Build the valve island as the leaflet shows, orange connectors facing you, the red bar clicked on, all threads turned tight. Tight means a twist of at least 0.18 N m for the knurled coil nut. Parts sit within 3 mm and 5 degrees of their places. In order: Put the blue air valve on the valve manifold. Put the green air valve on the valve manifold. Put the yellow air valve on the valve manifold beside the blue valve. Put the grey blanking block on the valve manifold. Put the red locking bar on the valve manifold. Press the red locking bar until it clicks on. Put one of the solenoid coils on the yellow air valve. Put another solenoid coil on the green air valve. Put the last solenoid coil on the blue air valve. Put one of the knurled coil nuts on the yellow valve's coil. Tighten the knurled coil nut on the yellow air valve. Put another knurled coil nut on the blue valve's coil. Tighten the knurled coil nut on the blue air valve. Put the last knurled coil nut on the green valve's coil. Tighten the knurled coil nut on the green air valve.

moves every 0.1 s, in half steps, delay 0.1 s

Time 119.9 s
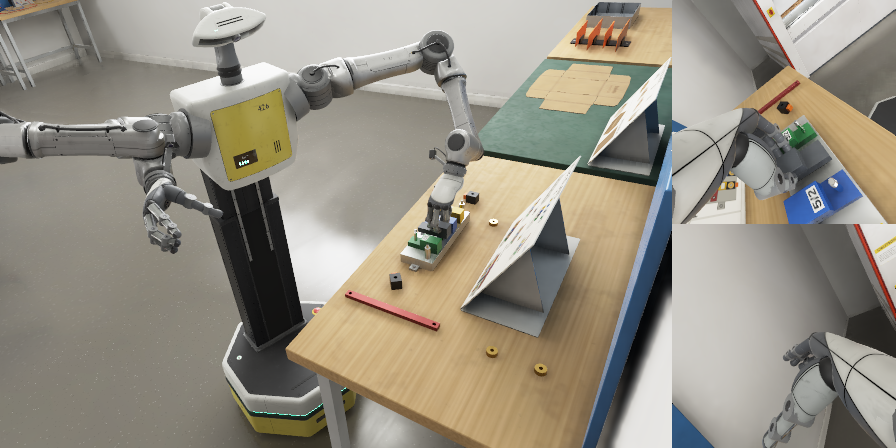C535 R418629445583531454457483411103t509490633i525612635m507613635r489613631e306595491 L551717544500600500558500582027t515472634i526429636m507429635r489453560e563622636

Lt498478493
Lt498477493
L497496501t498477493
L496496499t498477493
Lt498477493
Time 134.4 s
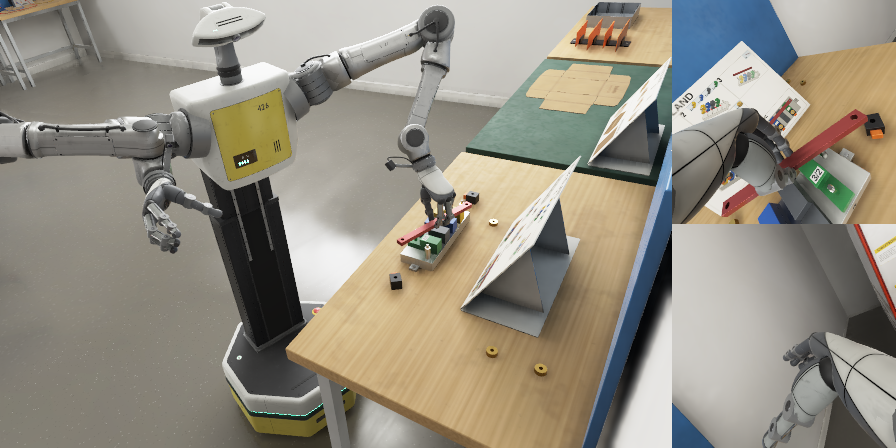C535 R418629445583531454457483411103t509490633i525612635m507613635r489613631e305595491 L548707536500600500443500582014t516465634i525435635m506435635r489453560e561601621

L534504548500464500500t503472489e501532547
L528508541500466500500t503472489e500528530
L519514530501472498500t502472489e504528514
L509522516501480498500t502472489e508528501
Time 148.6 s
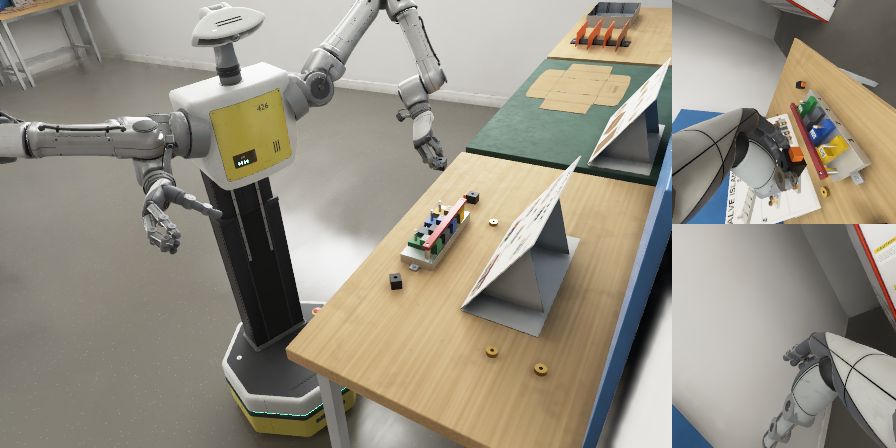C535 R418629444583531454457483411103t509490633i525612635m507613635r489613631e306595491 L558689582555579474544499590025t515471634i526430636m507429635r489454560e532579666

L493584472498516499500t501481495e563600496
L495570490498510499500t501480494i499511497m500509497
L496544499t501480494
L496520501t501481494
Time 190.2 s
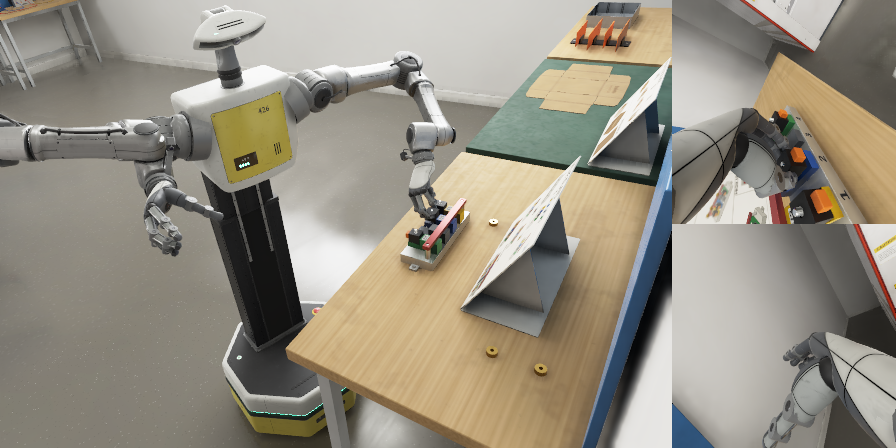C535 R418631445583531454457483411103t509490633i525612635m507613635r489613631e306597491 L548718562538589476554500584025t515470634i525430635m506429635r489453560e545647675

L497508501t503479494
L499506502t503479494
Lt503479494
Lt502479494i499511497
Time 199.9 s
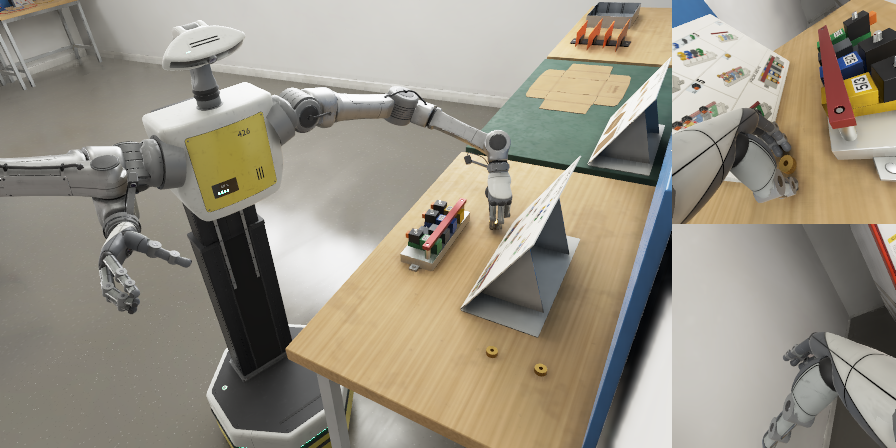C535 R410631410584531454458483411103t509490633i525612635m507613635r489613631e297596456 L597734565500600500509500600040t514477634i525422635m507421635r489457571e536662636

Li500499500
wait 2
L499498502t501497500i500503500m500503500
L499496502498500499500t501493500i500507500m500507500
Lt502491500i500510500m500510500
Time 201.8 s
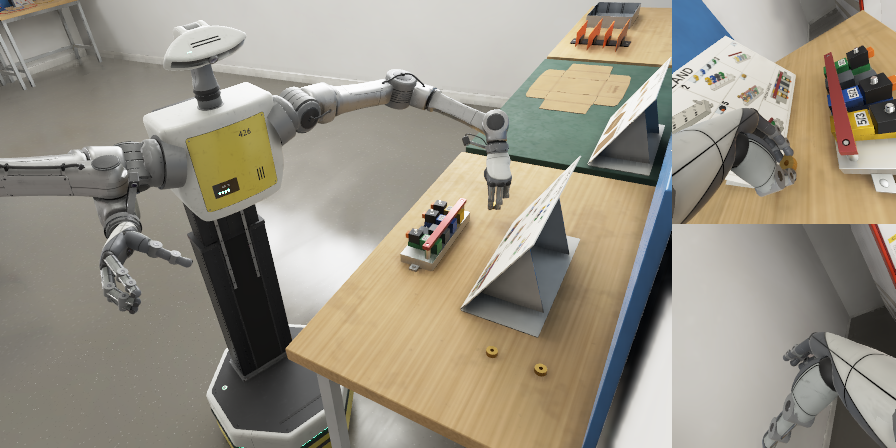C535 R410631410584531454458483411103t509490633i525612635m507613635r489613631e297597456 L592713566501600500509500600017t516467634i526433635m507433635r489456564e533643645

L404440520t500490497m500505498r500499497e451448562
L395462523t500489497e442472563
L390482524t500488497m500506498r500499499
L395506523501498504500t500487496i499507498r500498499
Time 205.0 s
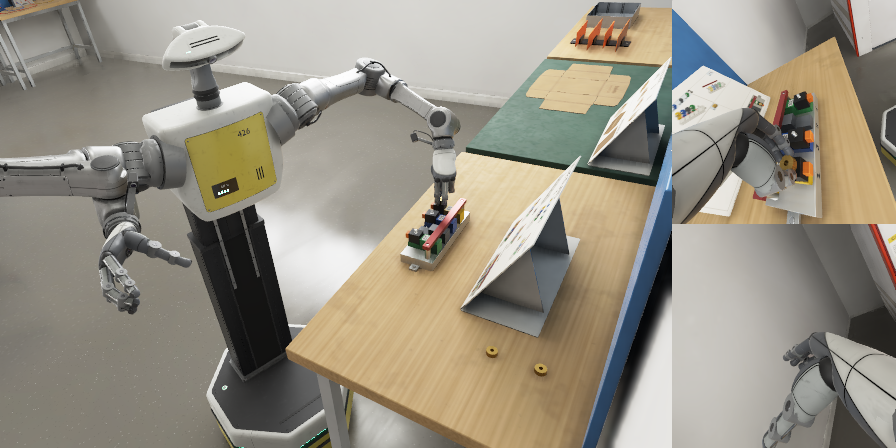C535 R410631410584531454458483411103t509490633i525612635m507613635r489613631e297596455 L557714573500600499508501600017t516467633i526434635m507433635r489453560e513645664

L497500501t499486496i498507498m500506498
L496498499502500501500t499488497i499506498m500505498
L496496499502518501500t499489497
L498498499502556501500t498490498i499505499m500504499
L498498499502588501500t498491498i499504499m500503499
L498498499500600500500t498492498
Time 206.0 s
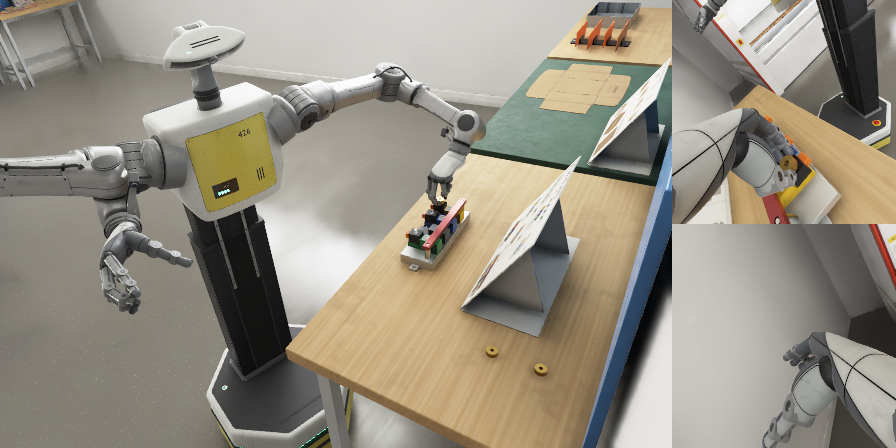C535 R410631410583531454458483411103t509490633i525612635m507613635r489613631e297597456 L557714573500600499582500557019t515468634i525433635m507433635r489453560e530646648

L498498499503600499500t498495499i500502499r500501502
L499498497502602501500t499496499m500501500r500501502e544496435
L498498499502586501500t499498500i500501500r500500501e538472445
L498496499502556501500t500499500i499500500m500500499r500499499e525468464
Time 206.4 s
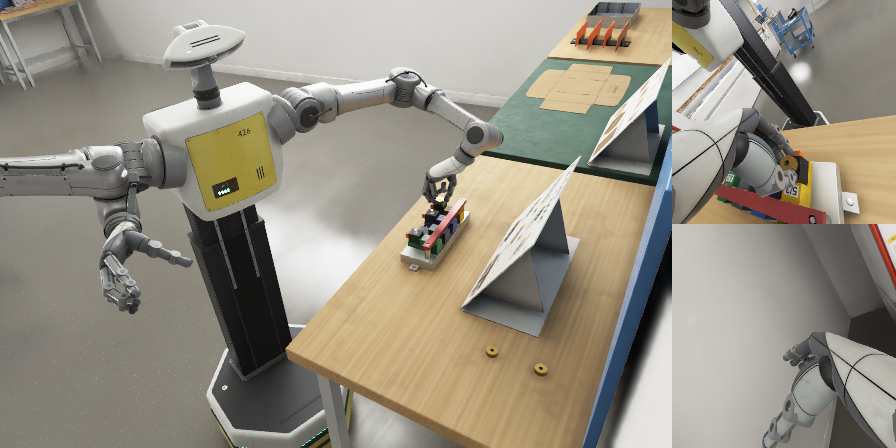C535 R410631410583531454458483411103t509490633i525612635m507613635r489613631e298596455 L557714573500600499599500488020t515468634i526433636m507433635r489455564e540646635

L497496501501508498500t500501500m500499500e511468487
L497496503501448498500i499500500e492466518
L499496504500406500500t500501500m500499500
L499498504500390500500t500502500i500499500m500499500e464462555
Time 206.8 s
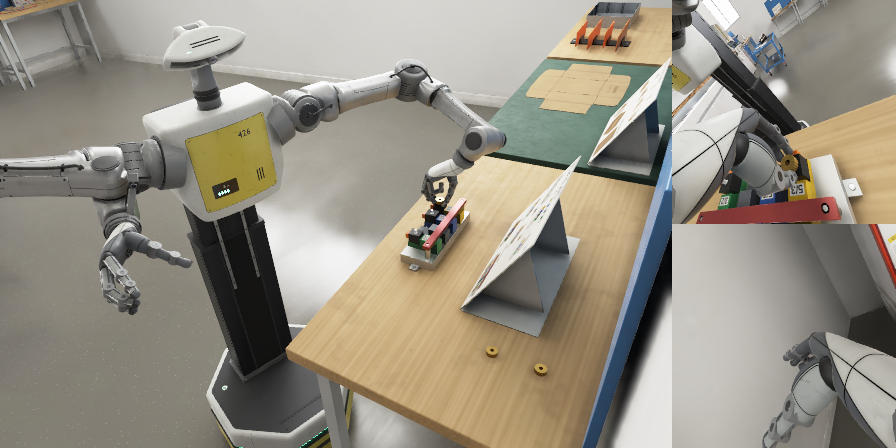C535 R410631409584531454458483411103t509490633i525612635m507613635r489613631e297596456 L557713573500600501599500489022t515470634i525431636m507431636r489454563e540637635

Re503496499 L499498502498388499500t499504500i500496500m500496500e454466565
Re504498499 L497498501498388499500t500503500e446474570
L497498501498390499500t500501500m500497500r500501502
L497498503498390499500t500499500r500502505
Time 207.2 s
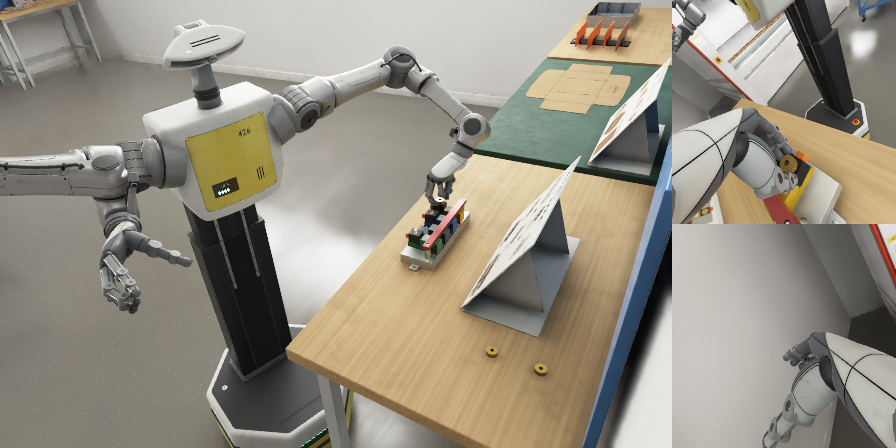C535 R410631410584531454458483411103t509490633i525612635m507613635r489613631e297596456 L557714573500600501584499554029t515473634i525428636m507428636r489454563e533632645

L499500504498388499500t501495500i501505500m500504500r500502508e424508580
L497498503499386497500t500496499i501504499m499503499e419526576
L497496501499400497500t501485496i500509497m499507497r500500502e426530561
L497494501496434499500t500498500i500502500m500503500r500500501
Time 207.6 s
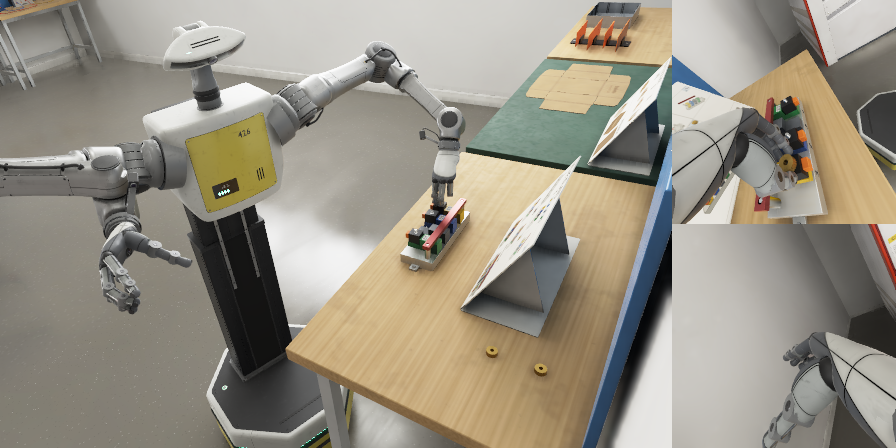C535 R410631410584531454458483411103t509490633i525612635m507613635r489613631e297596456 L557714573499600502520498598023t515469634i526430636m507430636r489456570e519632660

L500496500496484499500t500495499i499504499m500504499e480524514
L500498500498546499500t501483495i498511497m500509497r500500498
L500500500500590500500t503473490i498515495m499513494r500500497
L500498500500610500500t502477492i498512496m499510496r500500497
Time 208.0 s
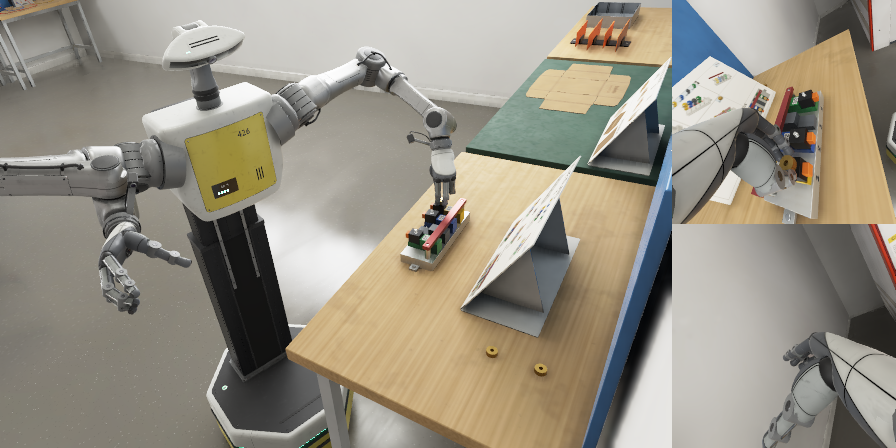C535 R410631410584531454458483411103t509490633i525612635m507613635r489613631e298596456 L557714573500600501506499600018t516467634i525433635m507432635r489456570e515638663

L500496500500614500500t502480493r500500497
L500496500500614500500t501483494i498509497m500508497r500500497e575504422
L498496499500612500500t501485496i499508498m501506498r500500497
L498496499502612501500t500487496i499507498m501505498r500499497
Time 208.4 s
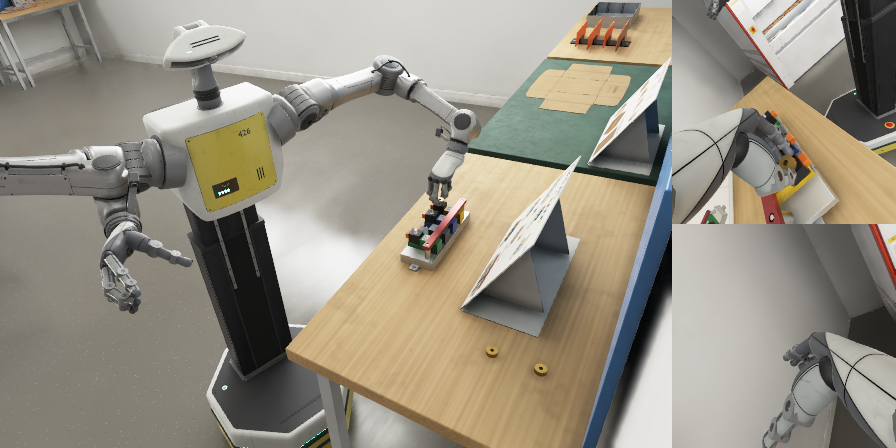C535 R410631410583531454458483411103t509490633i525612635m507613635r489613631e298596456 L557714573500600500575500566017t516466633i525433635m506433635r489456566e528641650

L498496499502614501500t500488497r500499497
L498496499502614501500t500490498i499505499m500504499r500499497
L496496499502600501500t500494498i499503499m500502499r500500499e538504439
L496496499502564501500t500499500i500501500m500501500r500501501
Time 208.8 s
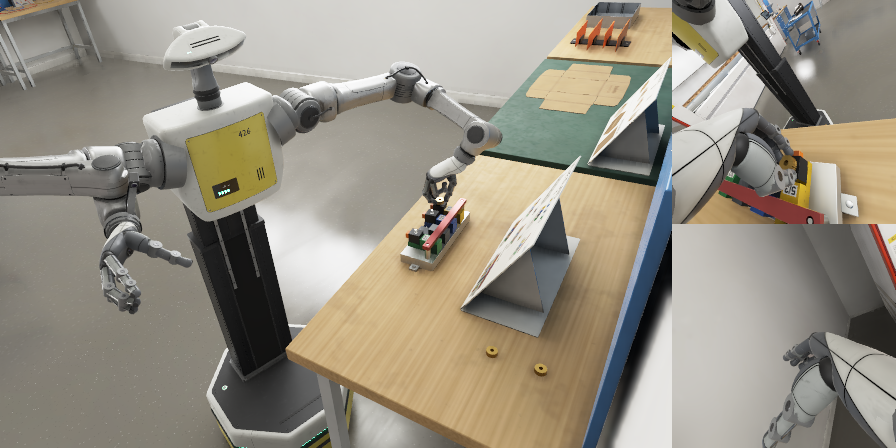C535 R410631410583531454458483411103t509490633i525612635m507613635r489613631e298596456 L557714573500600499600500492018t516467634i526433635m507432635r489455562e540643635

L497496501502516501500t500501500i500500499m500500499r500501502e509480486
Re501504498 L497496503501454498500
L499496504501410498500i500499500m500499500
L497498503500390500500t500501499m500499500
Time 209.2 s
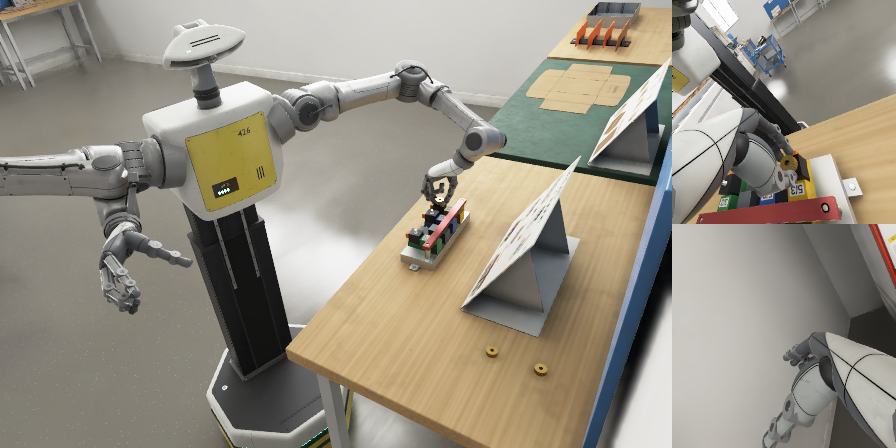C535 R410631409583531454458483411103t509490633i525612635m507613635r489613631e298596456 L557714573500600500598500478021t515468634i526431635m507431635r489456563e542639632

L499496504498388499500t500502499i500497500m500497500e459444558
L497498501498394499500t500503500e449472567
L497498501498398499500t500502500r500500501e437512578
L497500503498396499500i500498500r500500503
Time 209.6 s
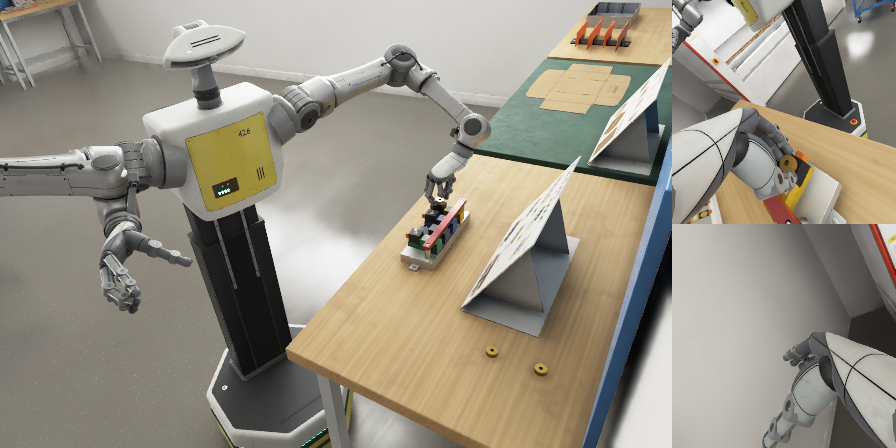C535 R410631410584531454458483411103t509490633i525612635m507613635r489613631e297597456 L557714573500600501585499552026t515471633i526429635m507428635r489456564e534631644

Re503494499 L498500506498390499500t500500501i500501501m500501501r500501508e424508580
L496500505498388499500t500497501i500504501m500504501e421506574
L497496503499394497500i500504500r500500504e430506563
L497494501497424497500m500501499
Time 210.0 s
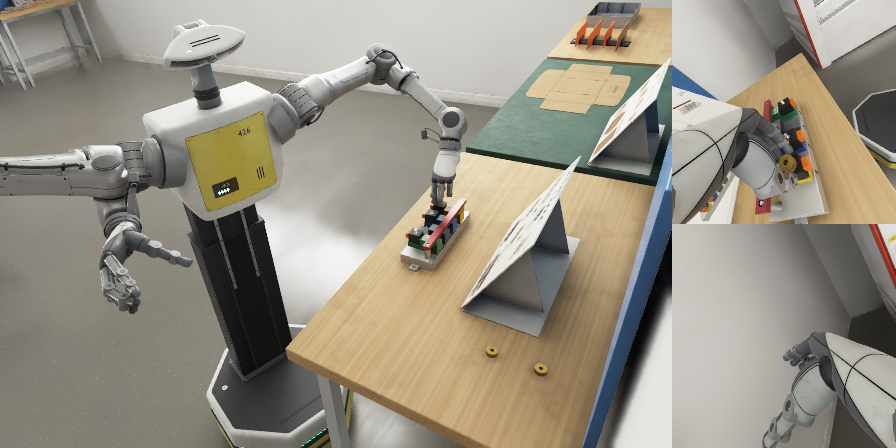C535 R410631410584531454458483411103t509490633i525612635m507613635r489613631e297596456 L557714573499600501525499597026t515471634i526429636m507429636r489457571e520633659

Lt500494498i499504498m500503498r500500499
L500498500498528499500t500498500i500501500m500502500r501500500
L500500500500580500500t500496499i499502500m500503500
L500498500500608500500t501489497i499505498m500505498r500499498
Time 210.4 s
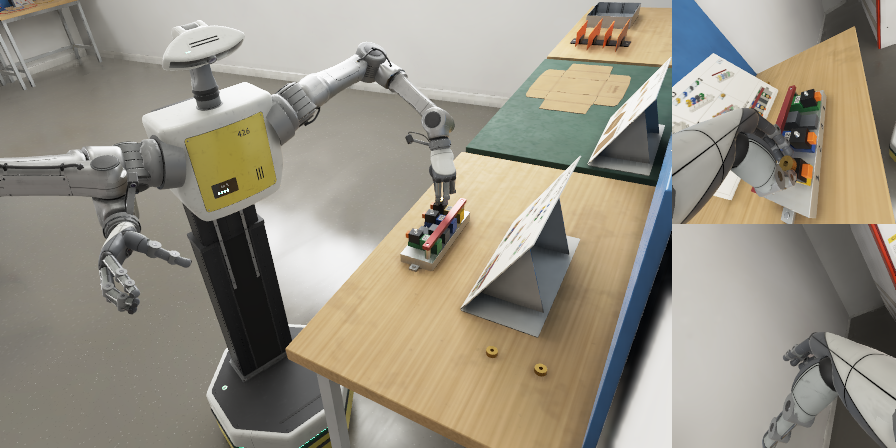C535 R410631410584531454458483411103t509490633i525612635m507613635r489613631e298596455 L557714573500600501501499600020t515468634i526432635m507431635r489457571e515634663

L500498500500614500500t502482494i499509497m499508496r499500497
L499498497500614500500t501486496i499507498m499506497r499500497e575506422
L499496497500614500500t501487496r500500497
L498496499502614501500t501486496r500500497e567512417
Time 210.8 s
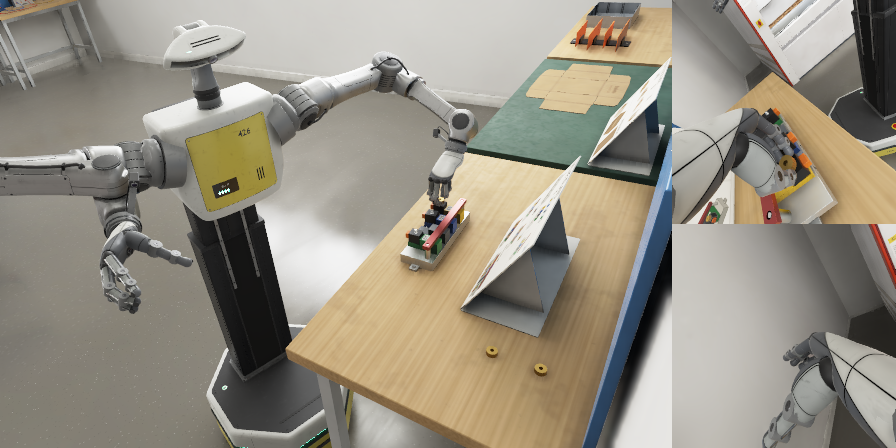C535 R410631410583531454458483411103t509490633i525612635m507613635r489613631e298596455 L557714573501600500571500571018t516467634i526433635m506432635r489456568e528639651

Re498504499 L498496499502612501500t501486496r500500497
L498496499502612501500t500487496r500499497
L498496499502606501500t500490498i499505499m500504499r500500498
L498496499503576499500t500497499i500502499m500501499r500500501e529500453
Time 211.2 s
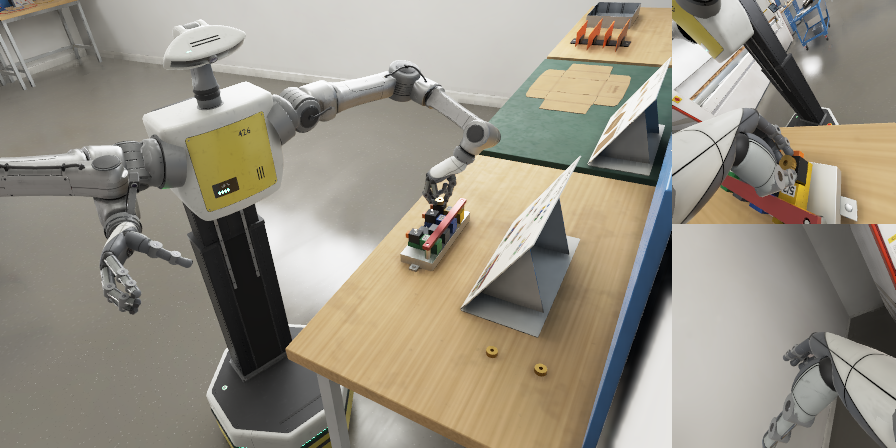C535 R410631410583531454458483411103t509490633i525612635m507613635r489613631e297596455 L557714573500600499600500498018t516467634i526433635m506432635r489456565e539642636

L496496501503542499500t500501500i500500499m500500499
Li500500499m500500499
L497496501500506500500t500501500i500499500m500499500
hold
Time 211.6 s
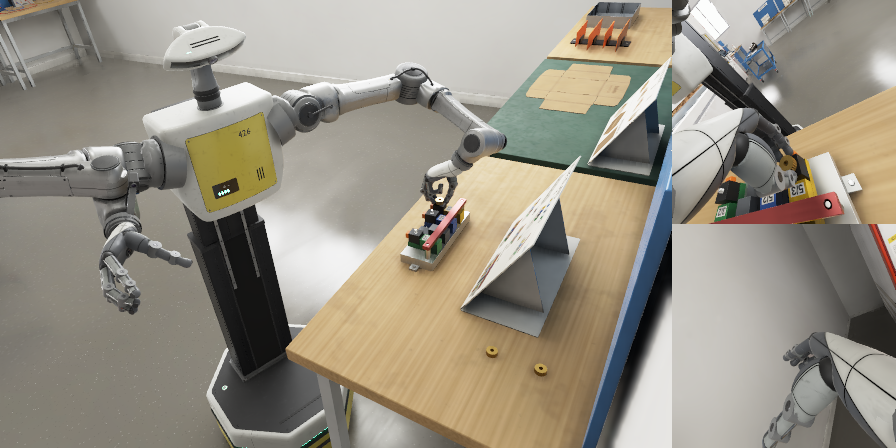C535 R410631410583531454458483411103t509490633i525612635m507613635r489613631e297597456 L557714573500600500593500462021t515469634i526432635m506431634r489456565e543642630

L497498501500500500500t500502500i500497501m500497501
L497498501500492500500m500498500
L497496501500454500500
L497496501500414500500i500498500r500500502
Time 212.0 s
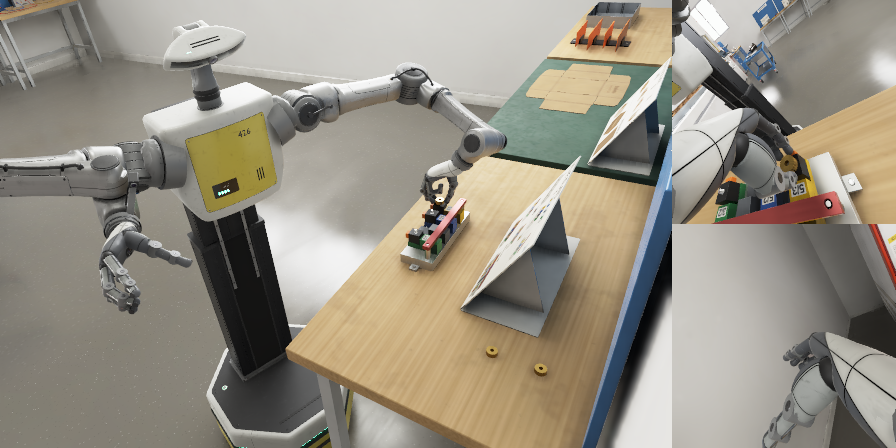C535 R410631410583531454458483411103t509490633i525612635m507613635r489613631e297597456 L557714573500600500593500463025t515471634i526429636m506429635r489456565e543642630

L496498505500392500500m500499500r500501504
L496498505500388500500m501499501r500501504
Re501498498 L497498503498388499500m501499501r500500503e451466568
Re501498498 L497498501498390499500r500500502e440492577
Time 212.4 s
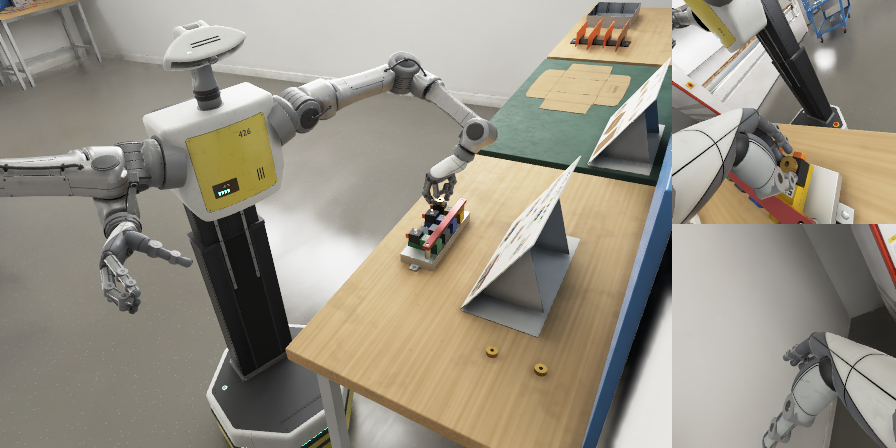C535 R410631410584531454458483411103t509490633i525612635m507613635r489613631e297597456 L557714573500600501595500530027t515471634i526427636m506428635r489457569e537634640

L497498503498390499500
L497500503498388499500t500499500i500503500m500502500r500500501
L497500503499388497500t501496501i500505500m500505500e421516576
L497498503499392497500t500493499i499505499m500504499r500500499e424530567
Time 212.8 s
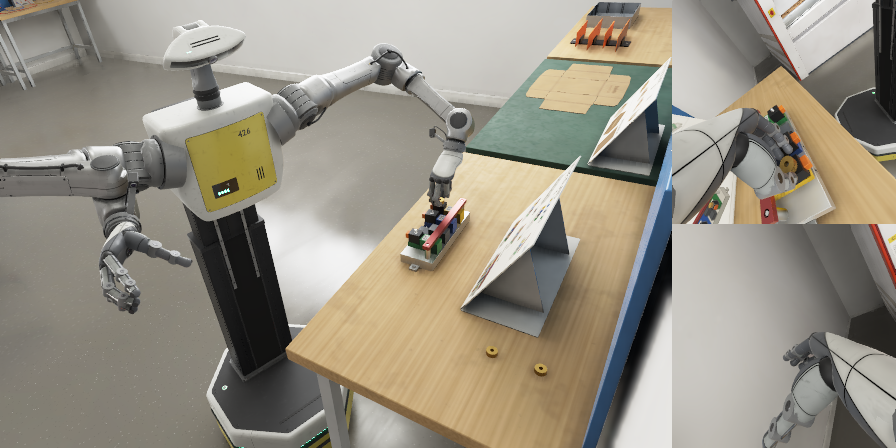C535 R410631410584531454458483411103t509490633i525612635m507613635r489613631e297597456 L557714573499600501546499589027t515471634i526428636m507428635r489457571e524632655

L497496501496420499500t502479494i498511497m499510496r500500497e441526547
L498496499496460499500t500499500i500501500m500502500r500500501e471516522
L498498499498522499500t500498500i500502500m500502500r500500501
L500498500500576500500t500492498i499505499m500505498r500499499
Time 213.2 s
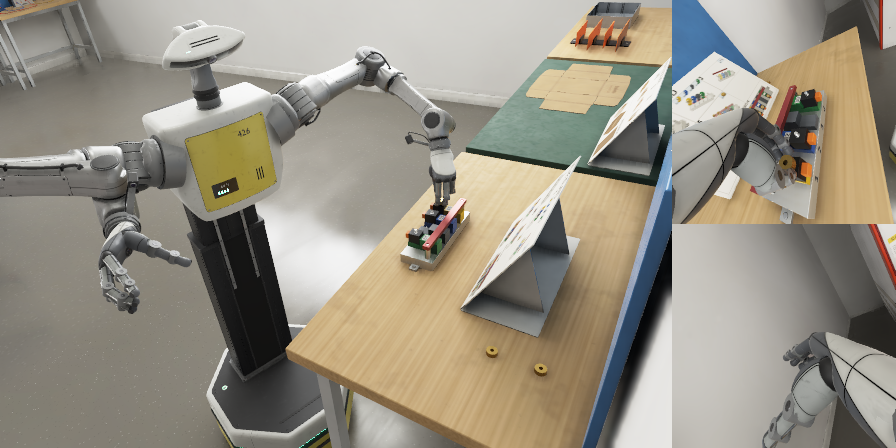C535 R410631410584531454458483411103t509490633i525612635m507613635r489613631e297597455 L557714573499600500491500600019t516466634i526432635m507430635r489457570e513636665

L500498500500606500500t501487496i499506498m500507497r500500497
L500498500500614500500t501491497i499504498m500504498r500500497e571524434
L498498499500614500500t500494498i500502499m500503499r500500497
L499496497500612500500t500494498r500500497
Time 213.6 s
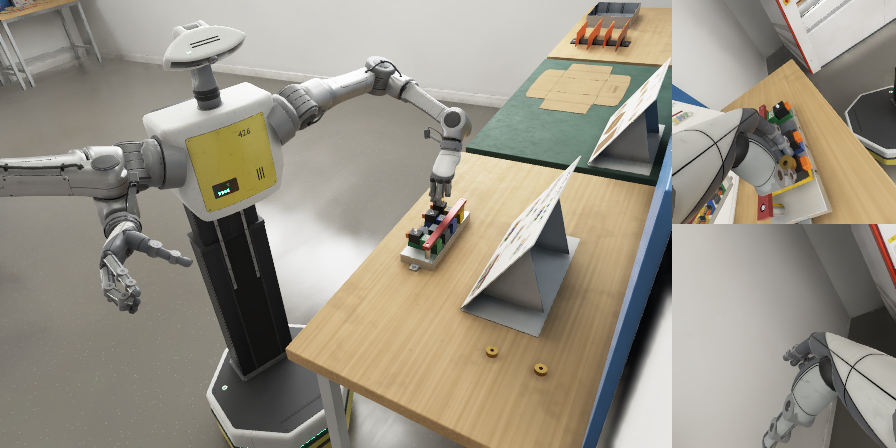C535 R410631410583531454458483411103t509490633i525612635m507613635r489613631e297597455 L557714573500600500553500585018t516467634i526433635m507431635r489457568e522643656

L498496499500614500500t500490497i499504499m500504498r500500497
L498496499502614501500t501484496i499506499m500506498r500499497
L496496499502612501500t501483495i499507498m500507497r500499497
L496496499502608501500t501486496i499506498m500506498
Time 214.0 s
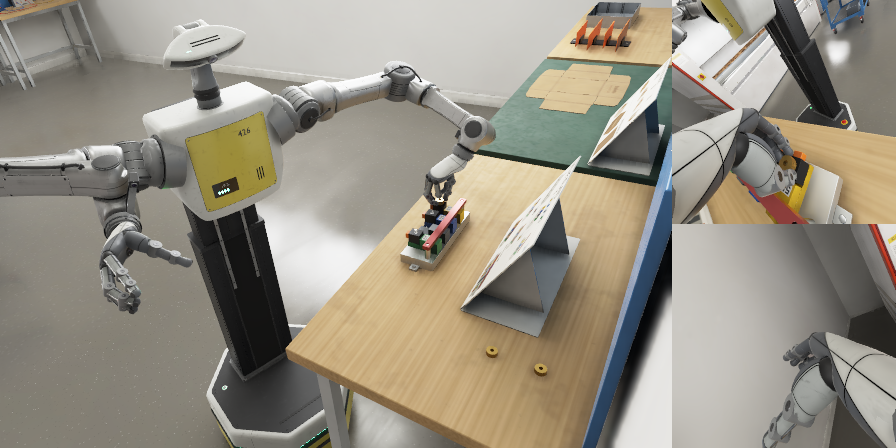C535 R410631410583531454458483411103t509490633i525612635m507613635r489613631e297596455 L557714573500600499598500520018t516467634i526433635m507432635r489456564e536644640

L496496501502580501500t500495499i499502499m500502499r500501500e532494450
L496496501503540499500t500501500i500499500m500499500r500501502
L495494502501478498500t500501500e501472503
L495494502500424500500t500501500i500499500m500499500
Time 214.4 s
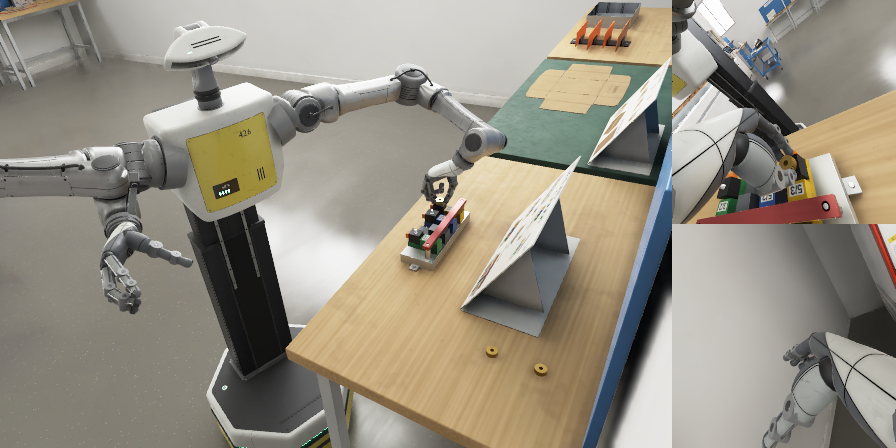C535 R410631410583531454458483411103t509490633i525612635m507613635r489613631e297597456 L557714572500600500594500467021t515468634i526432635m507431635r489456564e542641632

L497496503500394500500i500499500m500498500
L499498504500386500500t500501500i499498500m500497500e458458562
L499498504500388500500t500501499m500498500e449470567
Re503496499 L497498503498390499500i500499500e440486575
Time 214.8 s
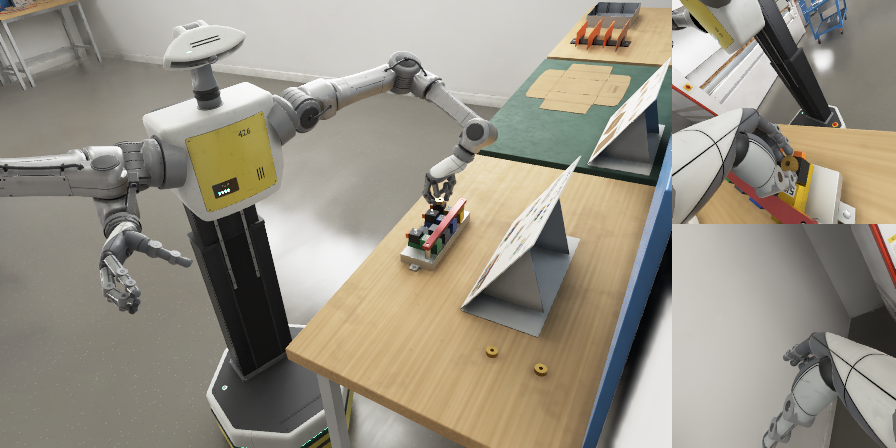C535 R410631410584531454458483411103t509490633i525612635m507613635r489613631e297597456 L557714573500600501592500538024t515470634i525430635m507429635r489456564e534633643

L497500503498390499500
L497502503498388499500t500501501r500500507
L497500503499386497500t500498501i500502500m500504500e421508576
L497498503499388497500t500497501e423528569
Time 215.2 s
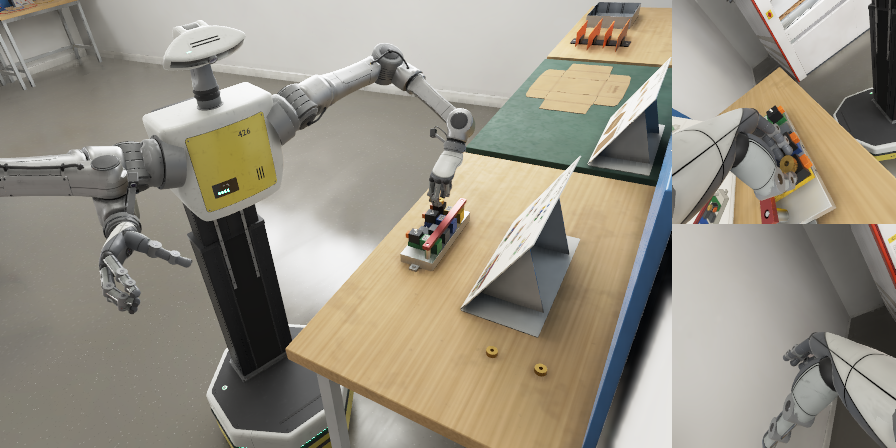C535 R410631410584531454458483411103t509490633i525612635m507613635r489613631e297596456 L557714573499600501548499588026t515471634i526430635m507428635r489457566e525632655

L497494501496416499500t500498500i500501500m500501500e441528549
L498494499496456499500t501488497i499506499m499505498r500500498e466518526
L499498502499516497500t502479493i498510497m499509496r500500497
L500500500501572498500t502478492i498511496m499510495r500500497
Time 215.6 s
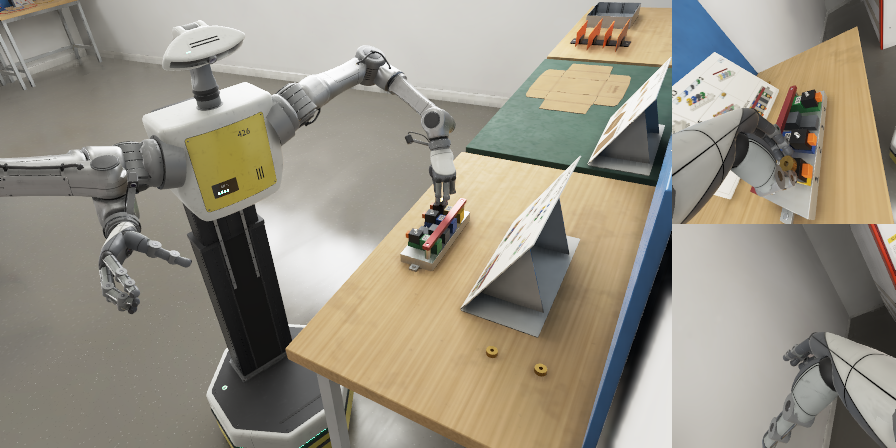C535 R410631410584531454458483411103t509490633i525612635m507613635r489613631e297597455 L556714573499600500491500600021t516468634i526432635m507430635r489456571e513636664

L500500500500604500500t501480493m500510496r500500497
L501498498499614502500t501481494i499511497r500500497
L498498499499614502500t501479493i499511497m500510497r500500497e577512425
L498498499500614500500t501479493r500499497
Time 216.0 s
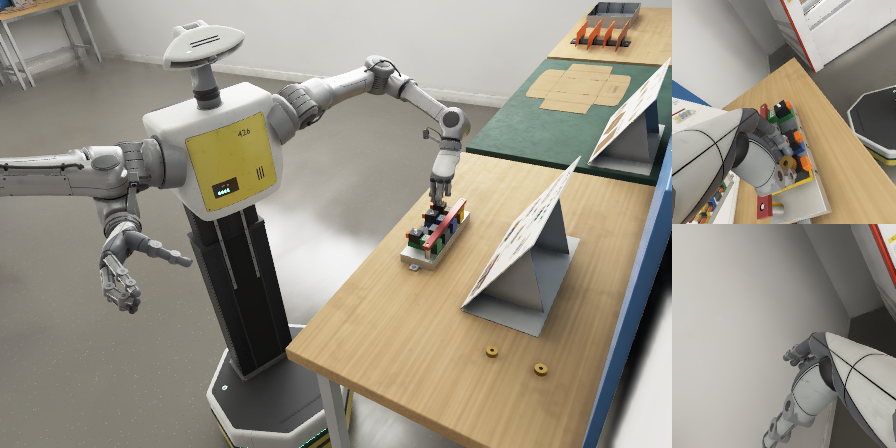C535 R410631410583531454458483411103t509490633i525612635m507613635r489613631e298596455 L557714573500600500559500580018t516466634i526433635m507432634r489456566e526643653

L498498499500614500500t501482494i498508497m500508497r500499497
L498498499502614501500t500485496i499507498m500506498r500499497
L496498499502614501500t500487496i499506498m500505498r500499497
L496498499503610499500t500489497i499505499m500504499
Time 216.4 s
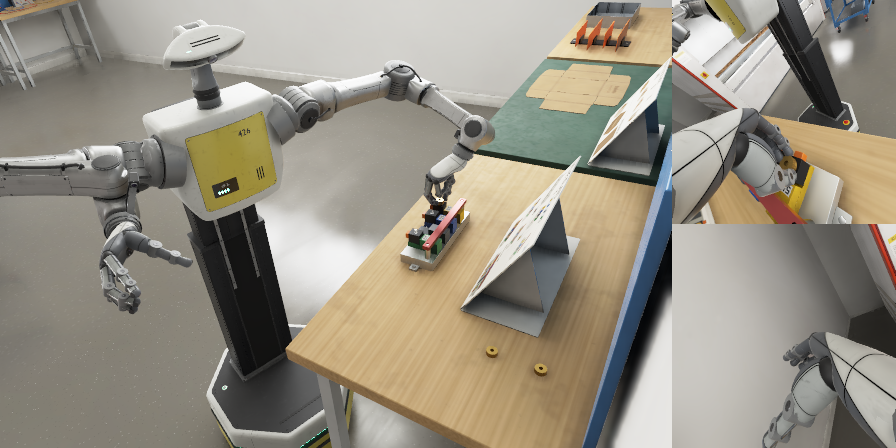C535 R410631410583531454458483411103t509490633i525612635m507613635r489613631e298596455 L557714573500600499597500523018t516467634i526434635m507432635r489455563e536643641

L496498499503582499500t500495499i499502500m500502500r500500501e532494450
L496498501502544501500t500499500i499500500m500500499
L495498502500484500500t500501500i500500499m500500499e502474501
L497496503500428500500i500499500m500499500
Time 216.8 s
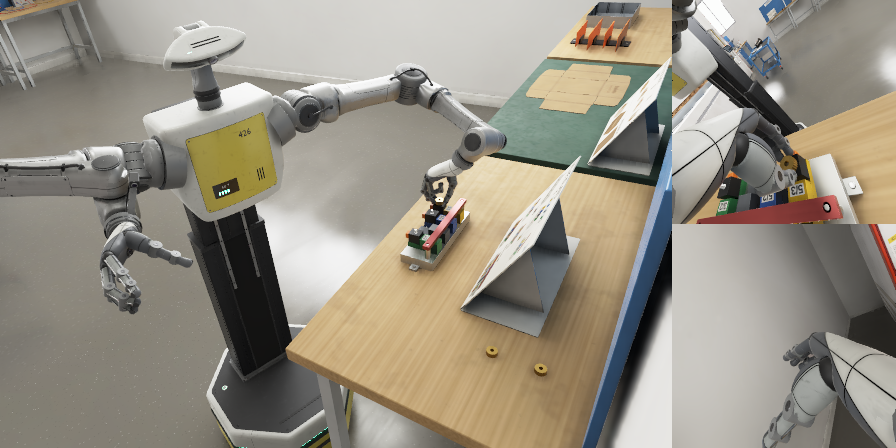C535 R410631410583531454458483411103t509490633i525612635m507613635r489613631e297597456 L557714573500600500594500466020t516468634i526433635m507432635r489455562e542643631

L499496504500396500500i500499500e472462550
L499498504500388500500t500501499i500498500m500497500
Re503496499 L497498503500388500500e451466568
L497498503500390500500t500502500m500498500e441482573
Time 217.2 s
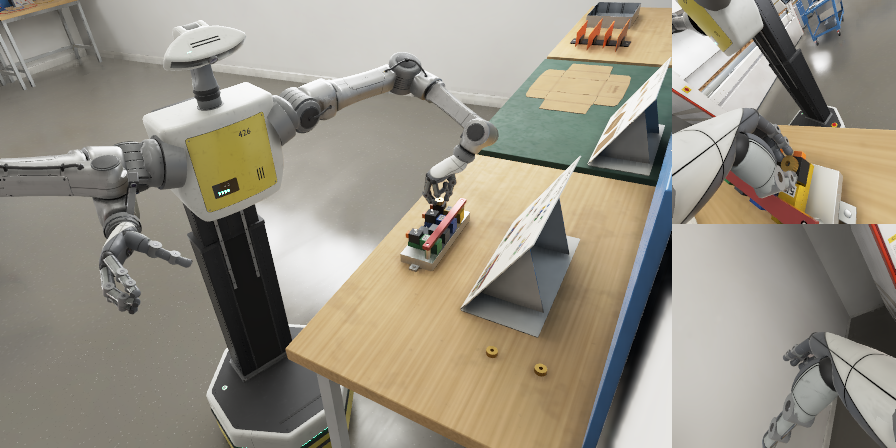C535 R410631410584531454458483411103t509490633i525612635m507613635r489613631e297597456 L557714573500600501596500527023t515470634i526431635m507430635r489455563e537634639

L497498503498390499500t500501500i500499500
L497500503499388497500t500501501r500501506
L497500503499386497500t500497501i500502501m500503501r500502509e422504579
L497498503499386497500t501496500i500503500e422524573
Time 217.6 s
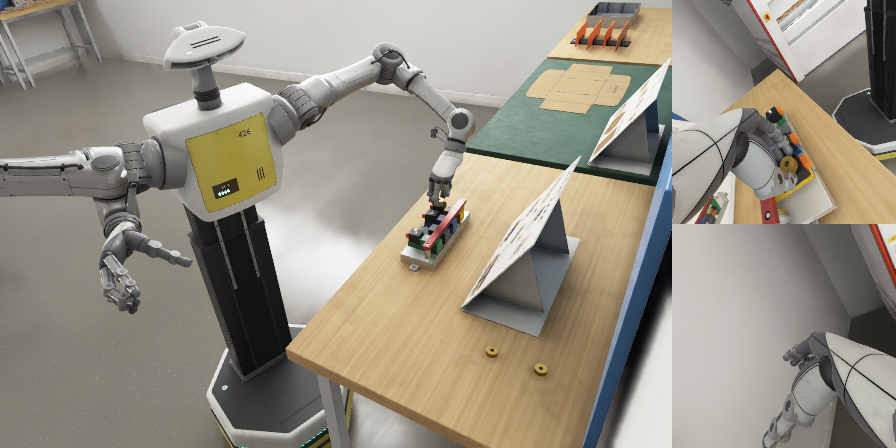C535 R410631410584531454458483411103t509490633i525612635m507613635r489613631e297597456 L557714573500600501549499587026t515471634i526429635m507428635r489455564e525631654

L497496501496412499500i500501500m500501500r500500503e440526551
L497496501496450499500t501489497i499505498m499505497r500499499e467514527
L499498502498510499500t501483495i499508497m499509496r500500497
L500498500500568500500t502479493i498511496m499511495r500500497
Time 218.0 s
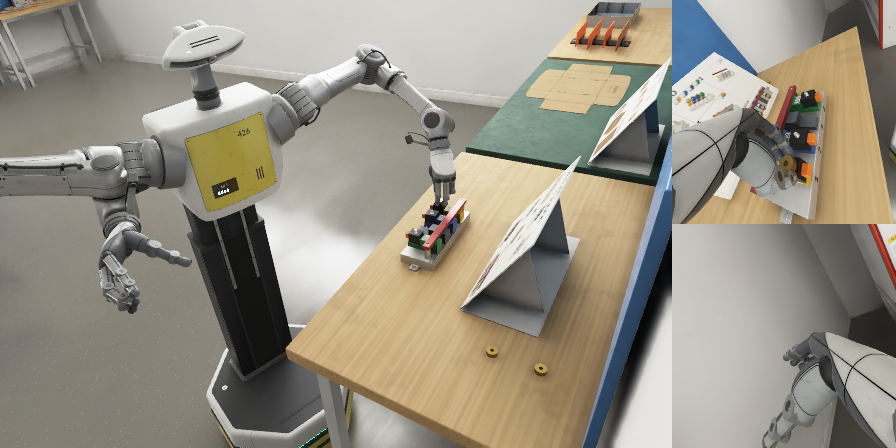C535 R410631410584531454458483411103t509490633i525612635m507613635r489613631e298596456 L556714573500600500491500600021t516467634i526432635m507430635r489456571e513634664

L501498498500604500500t502476491i498512496m500513495r500500497e552550454
L501498498500614500500t502477492i498510497r500500497
L499498497500614500500t502477492r500500497
L499496497500614500500t501478492m499511495r500499497
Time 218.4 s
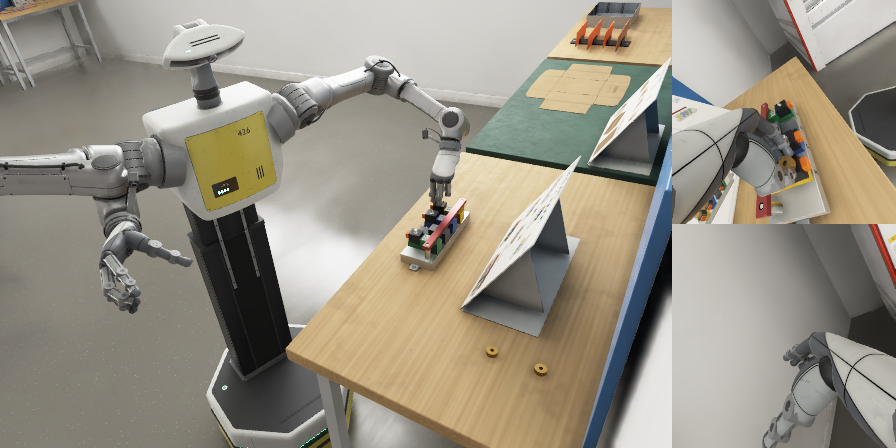C535 R410631410584531454458483411103t509490633i525612635m507613635r489613631e298595455 L557714573500600500558500582017t516466633i525434634m507431635r489456566e526642653

L499496497500614500500t501480493i499507498m499510496r500499497
L496496499502614501500t501482494i499506498m500508497r500499497
L496496499502612501500t500484495i499505499m500507498r500499497
L495498496502612501500t500486496i499504499m500506498
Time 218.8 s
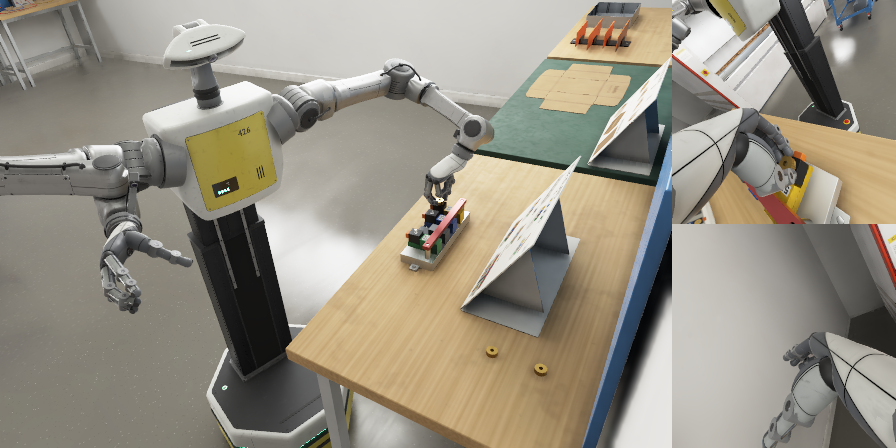C535 R410631410583531454458483411103t509490633i525612635m507613635r489613631e298596455 L557714573501600500597500524017t516466634i525434634m506432635r489455563e536642641

L494496498502588501500t500494499i500502500m500503499r500500501e533506446
L494496498502550501500t500499500i500501500m500500499e519494469
L494498500500522500500t500500499i500500499
Li500499500m500499500
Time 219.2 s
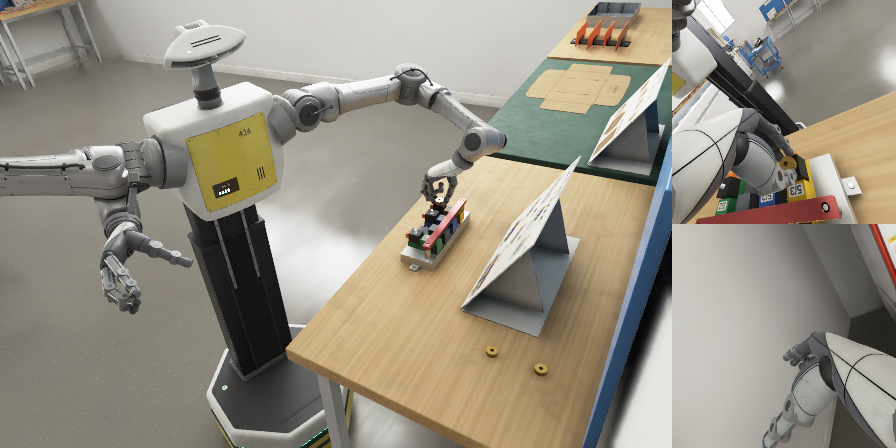C535 R410631410583531454458483411103t509490633i525612635m507613635r489613631e297596456 L557714573500600500593500464020t515468634i526433635m507431635r489455563e543642631

Lt500500499m500499500
Lt500501500i500498500m500497500
Li499498499m500498500
Li499498499
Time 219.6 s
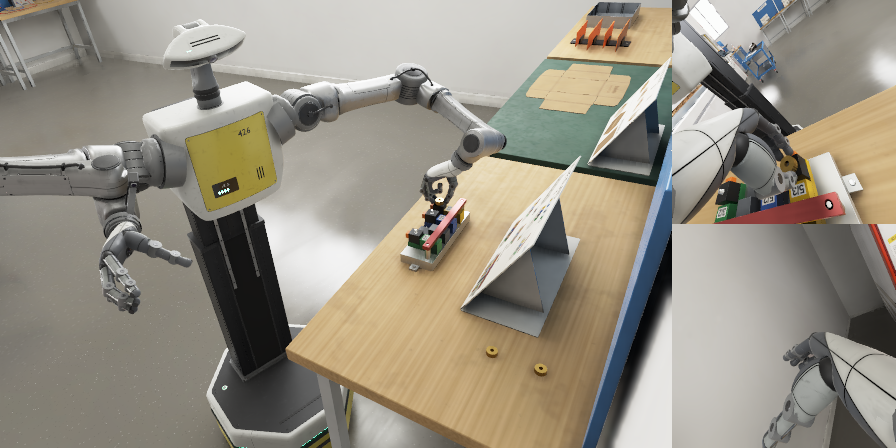C535 R410631410583531454458483411103t509490633i525612635m507613635r489613631e297596456 L557714573500600500593500462023t515470633i526432635m507430634r489455563e543642630

Li500499500
L495498502
Lt500499500
hold
